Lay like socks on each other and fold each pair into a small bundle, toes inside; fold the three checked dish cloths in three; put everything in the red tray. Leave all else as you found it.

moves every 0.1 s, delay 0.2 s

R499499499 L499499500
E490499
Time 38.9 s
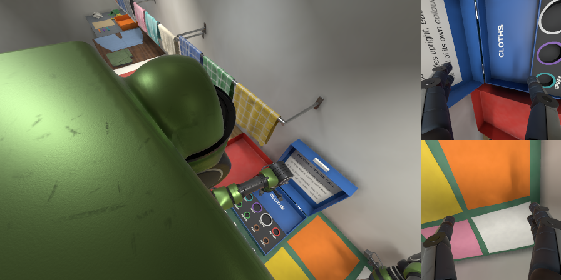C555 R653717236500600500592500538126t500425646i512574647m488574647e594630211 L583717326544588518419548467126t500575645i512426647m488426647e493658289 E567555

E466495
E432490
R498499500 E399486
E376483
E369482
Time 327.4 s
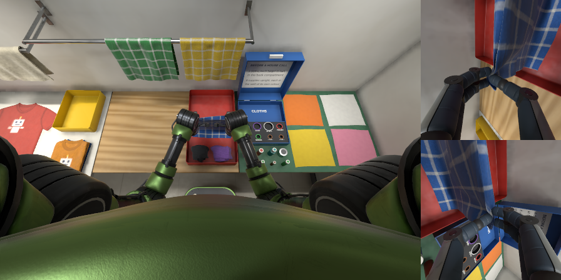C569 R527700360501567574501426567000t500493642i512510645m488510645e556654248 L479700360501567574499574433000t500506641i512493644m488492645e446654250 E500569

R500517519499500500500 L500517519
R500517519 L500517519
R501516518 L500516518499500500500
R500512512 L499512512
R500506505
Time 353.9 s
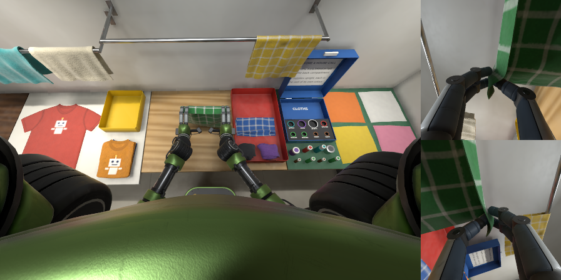C569 R520682361500490599500401490000t500494645i512504648m488504647e566652233 L470682361500490599500599510000t500504642i512494645m488493645e436651227 E500569

R500526470482500500500 L500526470482500500500
R501526469482500500500 L500526470483500500500
R501526469483500500500 L501526469483500500500
R501527470484499500500 L500527470484500500500
R500528471485500500500 L501527471485500499500
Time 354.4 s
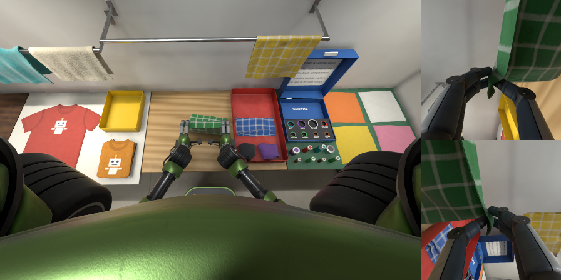C569 R520694348500516599500401516000t500494645i512504648m488504647e572650229 L470694348500516599500599484000t500504642i512494645m488493645e431648221 E500569

R500528473486500500500 L500529472486500500500
R500529473487500500500 L500529473487500500500
R501529473487500500500 L500529473487500500500
R500529473487500500500 L500528473487500500500
R500528473486500500500 L500528473486500500500
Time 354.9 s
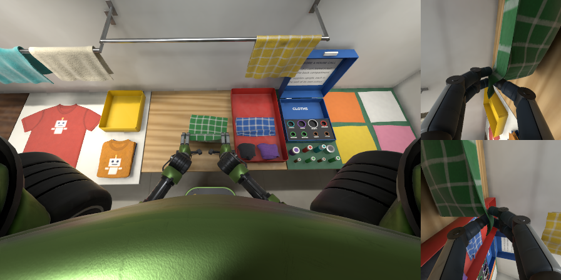C569 R520707335500537593500407537000t500494645i512504648m488504647e575649227 L470707335500537593500593463000t500504642i512494645m488493645e428647219 E500569

R500528473486500500500 L500528473486500500500
R500528474486499500500 L500529473486500500500
R500529474487500500500 L500529474487500499500
R500529475488500500500 L500529475488500499500
R500529476490500500500 L500529476490501500500
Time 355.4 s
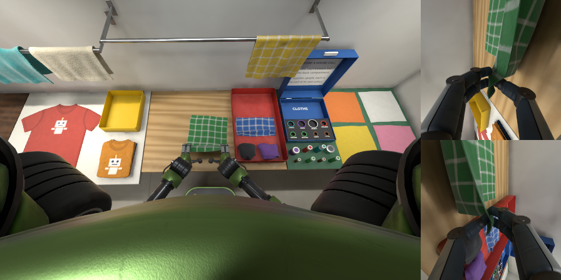C569 R520720324499555584500416555000t500494645i512504648m488504647e577649227 L470720323500555584500584445000t500504642i512494645m488493645e426646218 E500569

R500529477490500500500 L501529477491501500500
R500530478491500500500 L501530478491500500500
R500530478491500500500 L500530478491500500500
R501530478491500500500 L500530478491500500500
R501529478491500500500 L500529478491500500500
